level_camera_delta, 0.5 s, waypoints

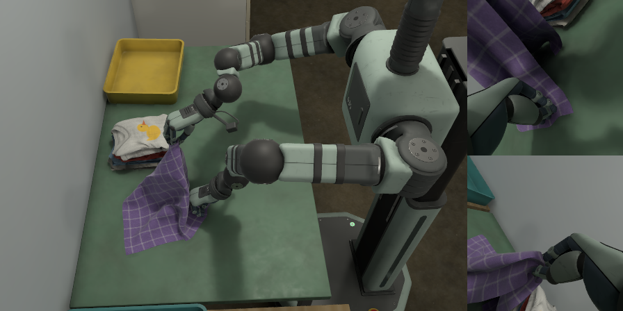R -160 918 765, -36 92 -14, -85 -38 -35, 0, tips 12 31 105, 18 41 105, 4 41 106, -10 38 102. L -96 1128 700, -1 100 0, 100 1 -2, 0, tips 11 -42 102, 18 -39 104, 2 -38 104, -11 -39 103. Base. Camera 1920, -1 79 62, 100 1 0

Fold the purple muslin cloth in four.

R501500501t505534482i497480490m500489494r500500500 L500477496500501500500t506475484i498515492m502508495r500500500 B500500500
